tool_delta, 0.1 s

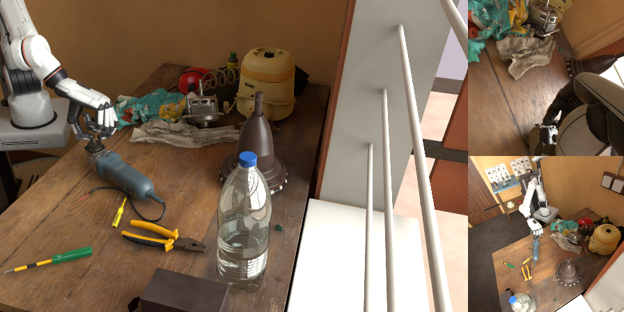R -376 683 1054, 5 95 -29, 98 1 20, 0, tips 24 54 155, 26 80 157, 9 61 103, -14 57 90, -31 56 80. Base. Camera 1511, 2 56 83, 100 -3 0

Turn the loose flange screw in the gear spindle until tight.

R501500502493502479500t500500500i500500500m500501503r500501502l500500502 B500500500
